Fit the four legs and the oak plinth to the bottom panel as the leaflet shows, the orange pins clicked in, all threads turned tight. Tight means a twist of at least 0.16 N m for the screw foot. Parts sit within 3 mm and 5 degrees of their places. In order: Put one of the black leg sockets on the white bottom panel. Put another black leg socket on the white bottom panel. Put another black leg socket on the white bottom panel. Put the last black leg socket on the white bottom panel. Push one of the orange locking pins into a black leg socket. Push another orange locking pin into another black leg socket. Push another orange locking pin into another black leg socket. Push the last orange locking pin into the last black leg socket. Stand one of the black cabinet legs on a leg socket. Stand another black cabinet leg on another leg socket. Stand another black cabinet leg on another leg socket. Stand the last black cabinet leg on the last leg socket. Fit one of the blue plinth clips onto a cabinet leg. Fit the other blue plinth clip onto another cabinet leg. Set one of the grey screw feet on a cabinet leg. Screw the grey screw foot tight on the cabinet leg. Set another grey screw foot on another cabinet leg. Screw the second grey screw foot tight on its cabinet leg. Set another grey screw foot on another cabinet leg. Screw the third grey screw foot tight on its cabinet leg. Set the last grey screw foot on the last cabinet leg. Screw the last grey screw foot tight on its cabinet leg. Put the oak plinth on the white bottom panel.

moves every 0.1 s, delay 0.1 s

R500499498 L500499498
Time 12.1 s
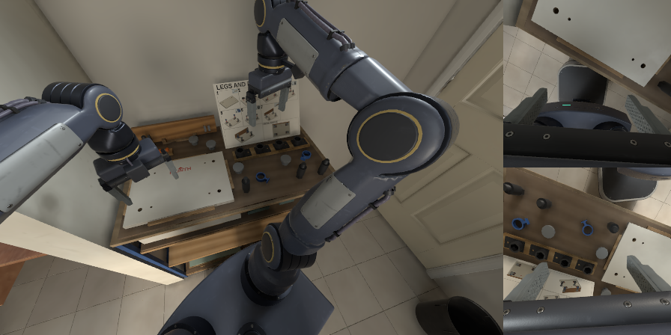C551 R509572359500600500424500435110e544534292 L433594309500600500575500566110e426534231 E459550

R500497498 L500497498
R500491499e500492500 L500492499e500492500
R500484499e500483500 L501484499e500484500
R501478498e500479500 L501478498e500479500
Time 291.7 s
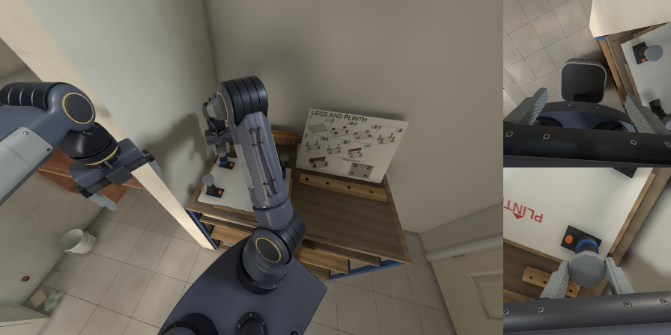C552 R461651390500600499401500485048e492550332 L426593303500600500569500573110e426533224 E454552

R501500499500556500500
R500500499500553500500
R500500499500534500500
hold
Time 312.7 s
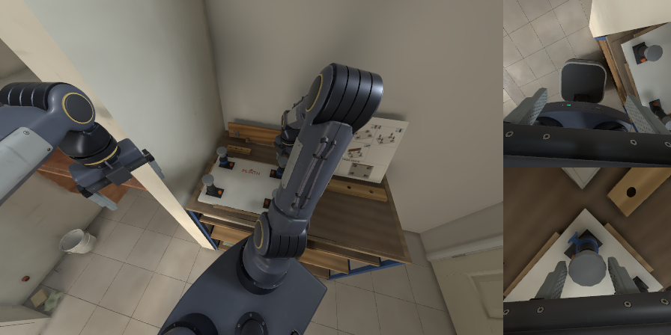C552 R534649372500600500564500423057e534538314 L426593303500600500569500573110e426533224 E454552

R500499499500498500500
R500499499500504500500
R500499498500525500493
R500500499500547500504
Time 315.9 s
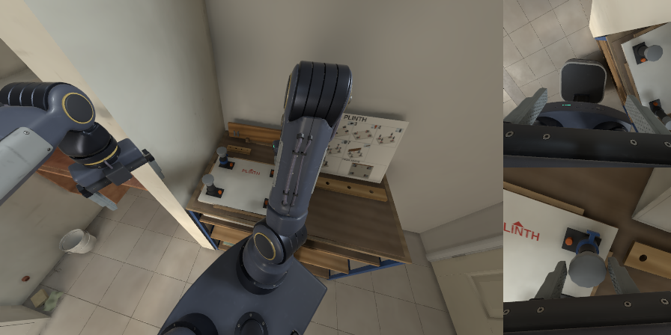C552 R533650372500600500599500517057e524537317 L426593303500600500569500573110e426533225 E454552

R500498498500475500500
R500499499500453500500
R501499499500443500500
R501499498500442500500
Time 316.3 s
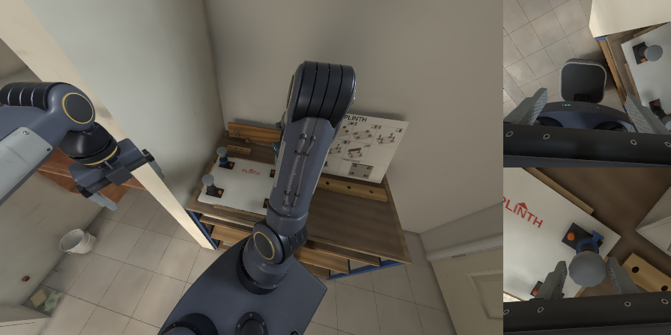C552 R533650372500600500586500551057e525537316 L426593303500600500569500573110e426533224 E454552

R500499498501441500500
R500499498501441500500
R500499499500440500500
R500499499500441500500
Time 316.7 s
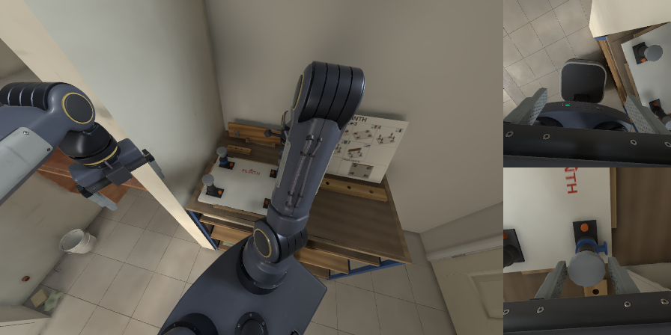C552 R533650372500600500514500599057e528537315 L426593303500600500569500573110e426533224 E454552

R500499499500440500500
R500499498500443500500
R500499498501441500500
R500499499501441500500
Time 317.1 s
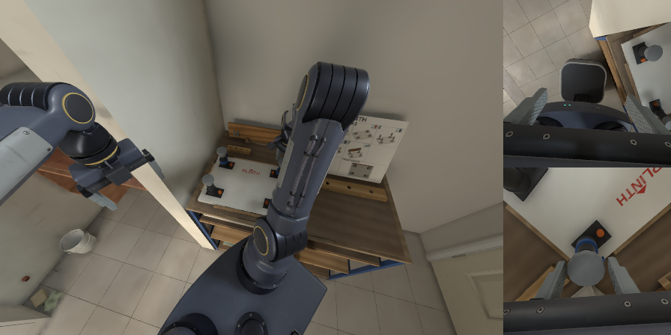C552 R533650372499600500432500573057e530537315 L426593303500600500569500573110e426533224 E454552

R500499499500441499500
R500499499500442499500
R500499498500441500500
R501498498501441500500
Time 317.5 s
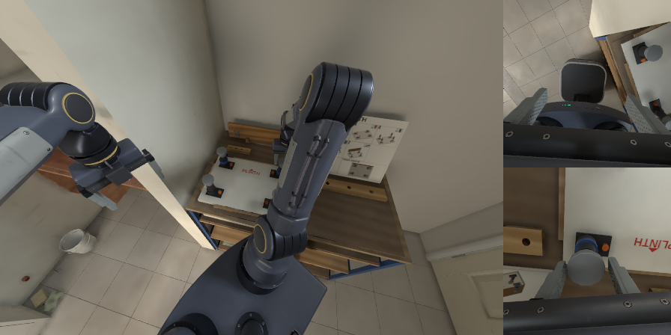C552 R533650372500600500400500494057e531537315 L426593303500600500569500573110e426533225 E454552

R501499498501441500500
R500499498500441500500
R499499499500440500500
R500499499501441500500
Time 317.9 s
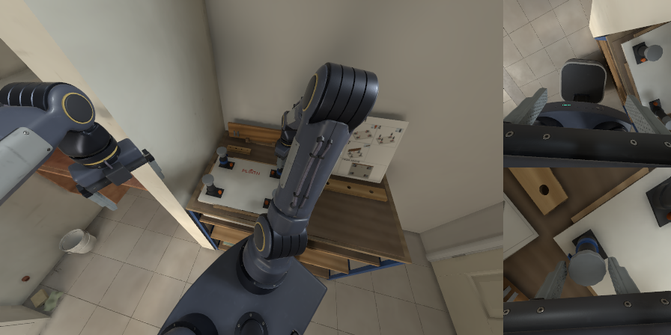C552 R534650372499600500442500418057e532538315 L426593303500600500569500573110e426533225 E454552

R501499499501441499500
R500499498500444499486
R499499498500466500500
hold
